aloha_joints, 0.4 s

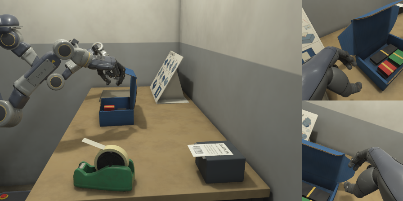R joints 30 43 -33 98 36 -69 21, 614 -141 221, 32 43 -85, 93 2 36, 36, tips 15 21 124, 24 72 125, 6 72 125, -10 40 66, -21 39 60. L joints 9 44 13 77 36 -97 -15, 586 191 135, -11 -49 -86, -95 30 -5, 40, tips 15 -19 125, 23 -74 126, 6 -74 125, -10 -40 66, -22 -39 59. Torso joints 530. Base. Camera 671 -1208 422, 8 96 -27, 100 -9 -1
[0.155, 0.763, 0.227, 1.337, 0.629, -1.700, -0.270, 0.41, 0.015, -0.019, 0.125, 0.023, -0.074, 0.126, 0.006, -0.074, 0.125, -0.010, -0.040, 0.066, -0.022, -0.039, 0.059, 0.524, 0.747, -0.584, 1.712, 0.631, -1.203, 0.366, 0.37, 0.015, 0.021, 0.124, 0.024, 0.072, 0.125, 0.006, 0.072, 0.125, -0.010, 0.040, 0.066, -0.021, 0.039, 0.060, 0.530, 0.000, 0.000, 0.000]

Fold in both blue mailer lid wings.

[0.159, 0.815, 0.321, 1.216, 0.665, -1.607, -0.127, 0.41, 0.015, -0.019, 0.125, 0.023, -0.075, 0.126, 0.006, -0.074, 0.125, -0.010, -0.040, 0.066, -0.021, -0.039, 0.059, 0.591, 0.804, -0.496, 1.457, 1.016, -1.228, 0.218, 0.37, 0.015, 0.021, 0.124, 0.024, 0.072, 0.125, 0.006, 0.072, 0.125, -0.010, 0.040, 0.065, -0.021, 0.039, 0.060, 0.529, 0.000, 0.000, 0.000]
